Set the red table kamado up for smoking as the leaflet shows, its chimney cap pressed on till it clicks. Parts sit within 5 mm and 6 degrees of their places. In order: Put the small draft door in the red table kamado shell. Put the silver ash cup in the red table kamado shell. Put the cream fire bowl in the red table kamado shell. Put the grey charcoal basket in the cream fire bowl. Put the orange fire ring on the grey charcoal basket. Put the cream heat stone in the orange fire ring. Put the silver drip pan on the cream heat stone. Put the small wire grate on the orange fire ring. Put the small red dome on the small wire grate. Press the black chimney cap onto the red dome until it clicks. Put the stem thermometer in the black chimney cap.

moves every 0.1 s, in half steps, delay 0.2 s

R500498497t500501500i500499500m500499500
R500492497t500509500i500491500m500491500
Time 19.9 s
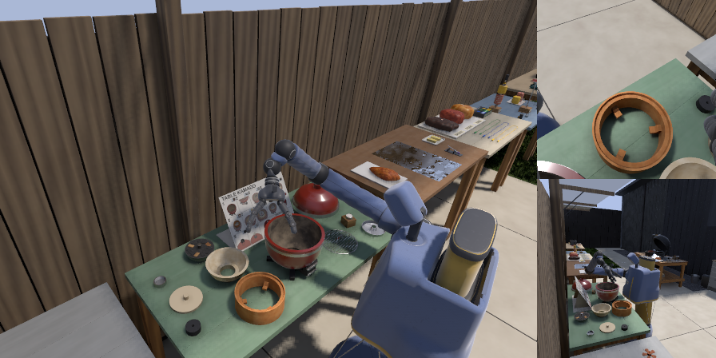C531 R506719514500562422400495496152t500408677i515590678m485590678e571729643

R500480497t500512500i500488500m500488500e509478505
R502480496t500511500i500489500m500489500e512472505
Rt500509499i500490499m500490499
R500496497t500507500i500489500m500489500
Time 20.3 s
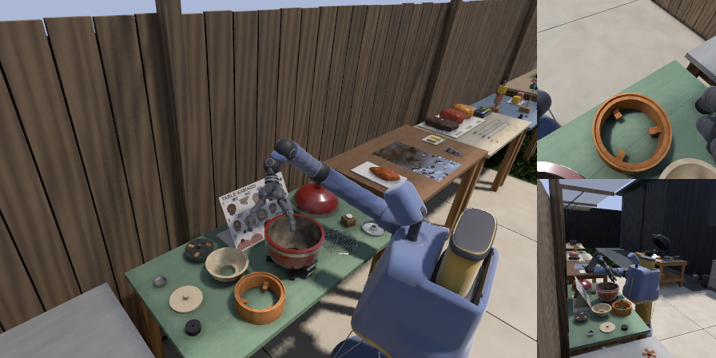C531 R506717514500562422400495496136t500420677i515579679m485579679e573725644

Rt500506500i500489500m500489500
Rt500506500i500489500m500489500
Rt500507500i500489500m500489500
Rt500507500i500491500m500491500
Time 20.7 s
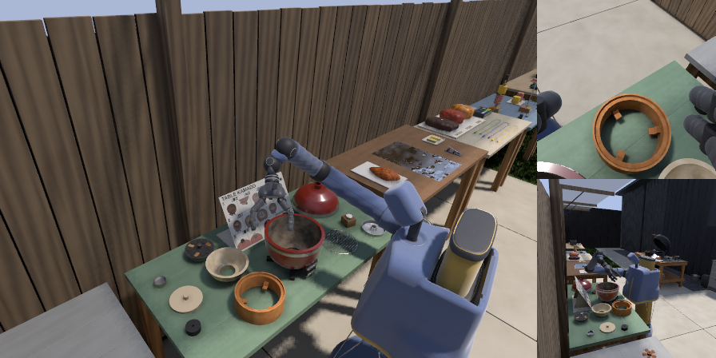C531 R506716514500562421400495496115t500428677i515566678m485566678e573725644

R501498494t500508500i500496500m500496500
Rt500508500i500497500m500497500
Rt500498500i500499500m500499500
Rt500503500i500493500m500493500
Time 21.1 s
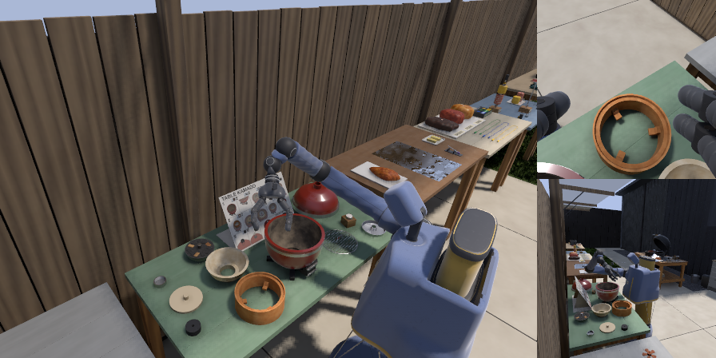C531 R506716513500562421400495496099t500437677i515558678m485558678e573725643

Ri500499500m500499500
Rt500504500
R500494497t500510500i500496500m500496500
R500486497t500503500i500501500m500501500e501490502
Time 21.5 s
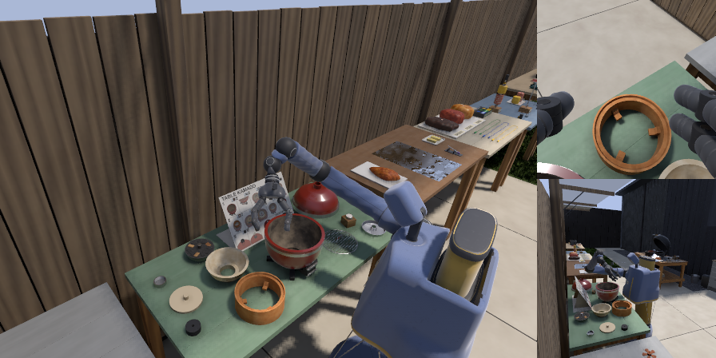C531 R506716514500562421400495496093t500439677i515555678m485555678e573725644

R502476496e501480502
R502468496e501472502
R500462497e500466500
R500454497e500458500
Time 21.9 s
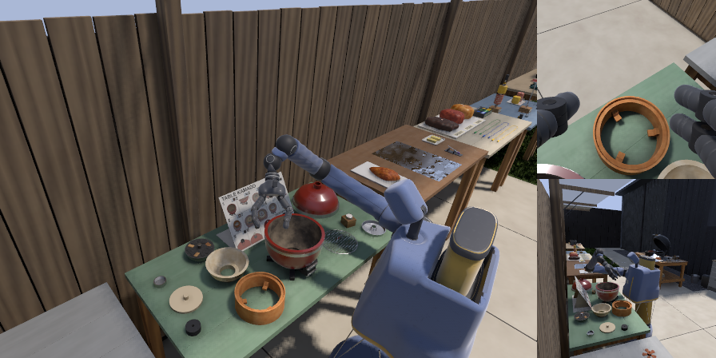C531 R506711513500562421400495496090t500443677i515555678m485555678e573720643

R502452496e500456500
R502454496e500458500
R500458497e501462502
R500462497e501464502
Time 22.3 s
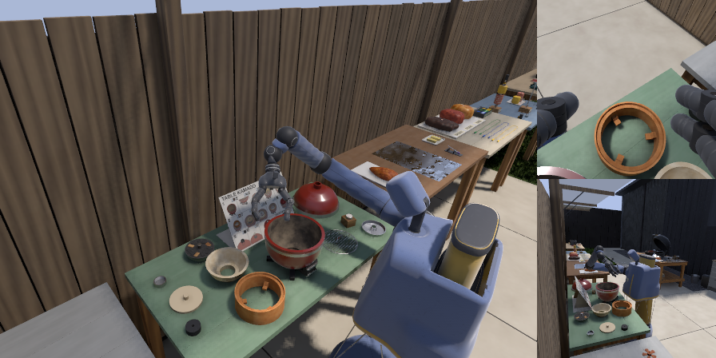C531 R507702513500562422400495496091t500442677i515556678m485556678e573712643

R500464497e500468503
R499458496e500462500
R499460496e501464502
R502464496e501468502
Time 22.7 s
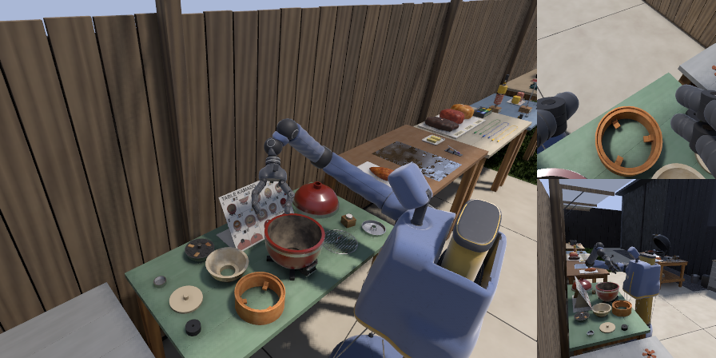C531 R506693514500562421400495496091t500442677i515556678m485556678e573702643

R500466497e500470503
R500462497e500466503
R502458496e501460502
R502458496e501462502
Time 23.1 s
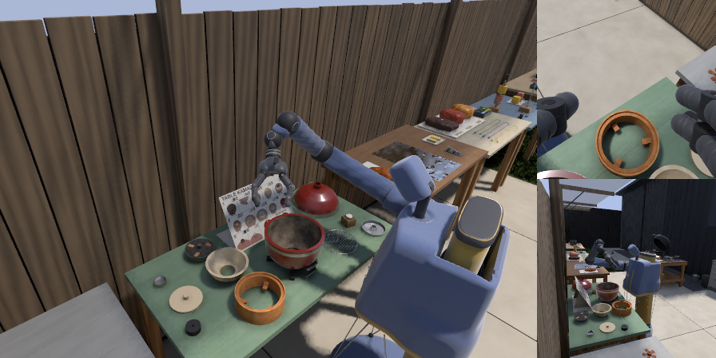C531 R506685514500562421400495496091t500442677i515556678m485556678e572694643

R500458497e501462502
R500460497e501462502
R500462497e501464502
R500464497e501468502
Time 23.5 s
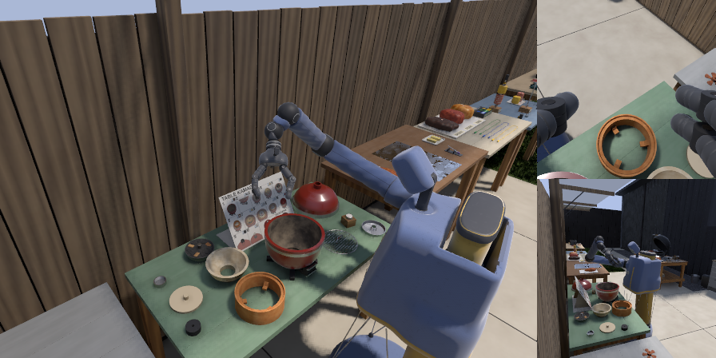C531 R506677514500562421400495496091t500442677i515556678m485556678e573687643

R502464496e501468502
R501466494e500470503
R499458496e501462502
R500462497e501464502
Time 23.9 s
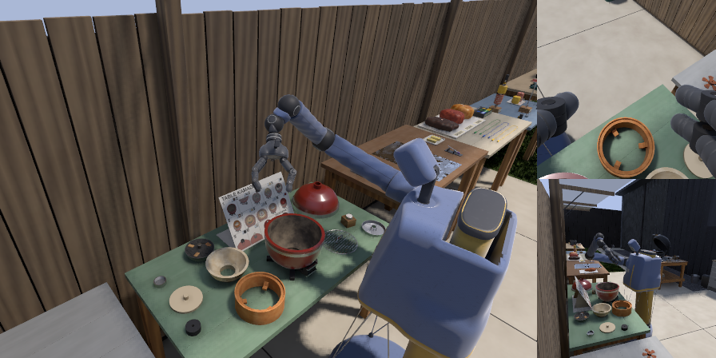C531 R506668514500562421400495496091t500442677i515556678m485556678e573677643

R502464496e501468502
R502466496e500470503
R500462497e500466503
R500462497e500464503
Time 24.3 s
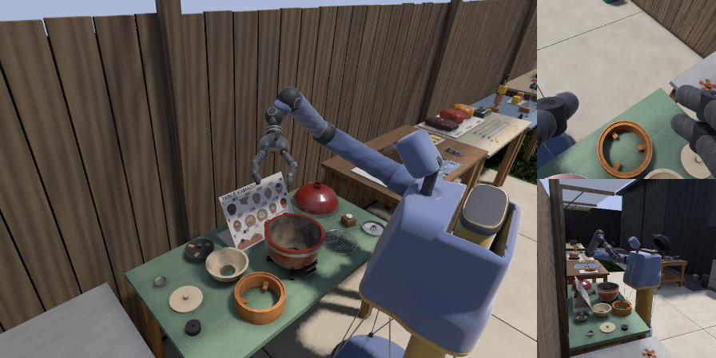C531 R506660514500562421400495496091t500442677i515556678m485556678e573669643

R502468496e501468504
R501476494e503476503
R499486496e501488502
R500494497
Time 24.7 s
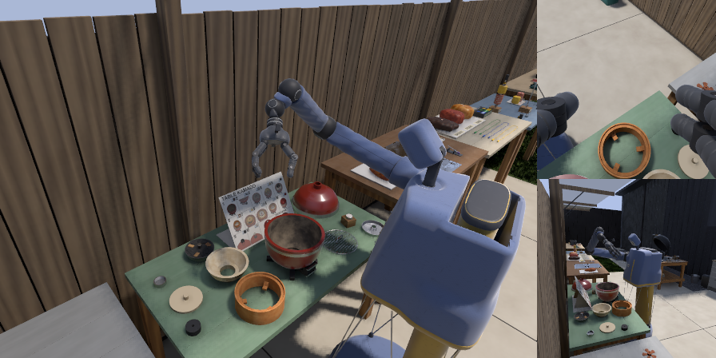C531 R506654513500562422400495496091t500442677i515556678m485556678e573662644

hold
hold
hold
hold
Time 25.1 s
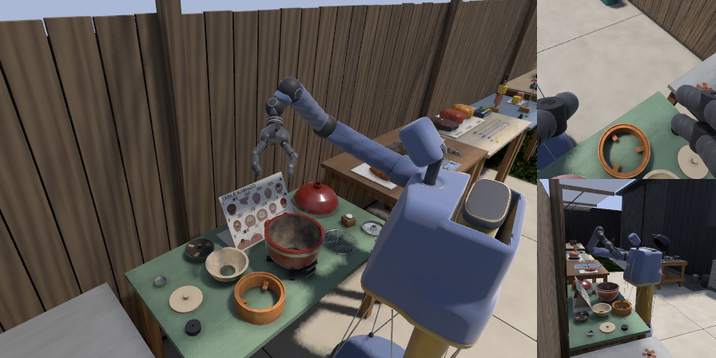C531 R506653514500562421400495496091t500442677i515556678m485556678e573662644

R500490497e501494502
R500482497e501484502
R501472494e501476502
R501464494e501468502
R502456496e501460502
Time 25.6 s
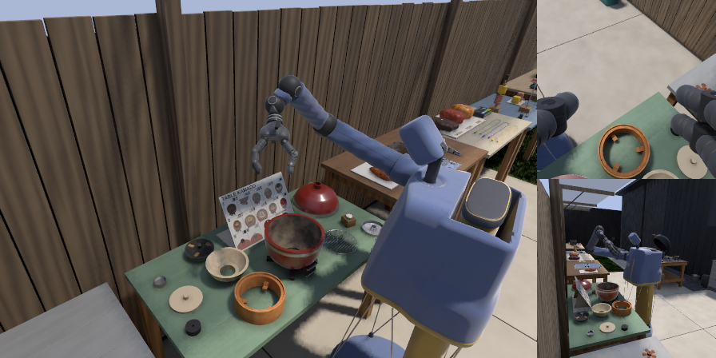C531 R506650514500562421400495496091t500442677i515556678m485556678e573658643

R500450497e501454502
R500446497e500452500
R502448496e500454500
R501454494e501456502
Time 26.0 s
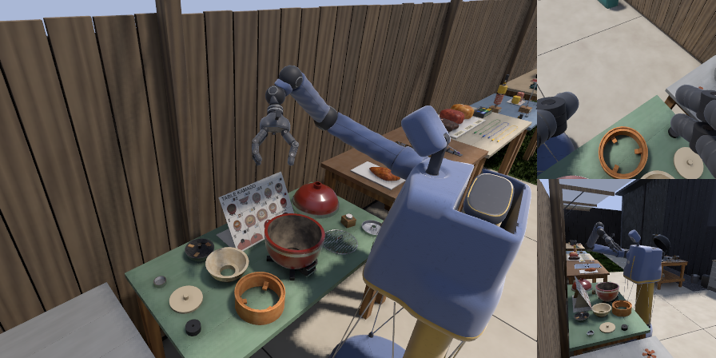C531 R506639514500562421400495496091t500442677i515556678m485556678e573648643

R501456494e501458502
R500456497e501460502
R500458497e501462502
R502462496e501464502
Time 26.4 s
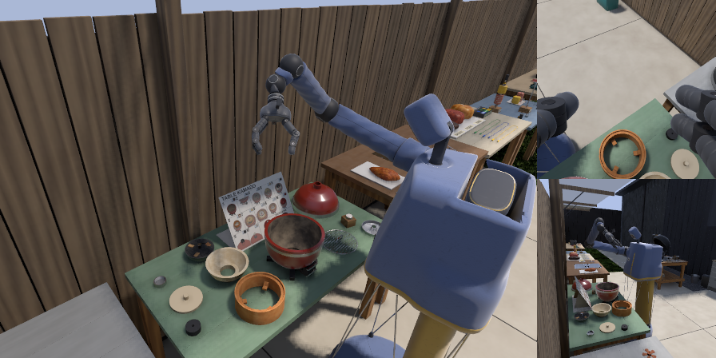C531 R506629514500562421400495496091t500442677i515556678m485556678e573638643

R502462496e501466502
R501460494e501464502
R501462494e501464502
R502462496e501466502
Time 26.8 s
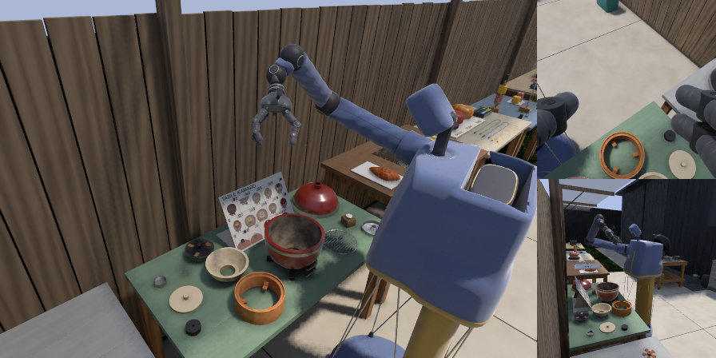C531 R506621514500562421400495496091t500442677i515556678m485556678e573630643

R500466497e501470502
R499468496e501472502
R501470494e500472503
R502462496e501464502
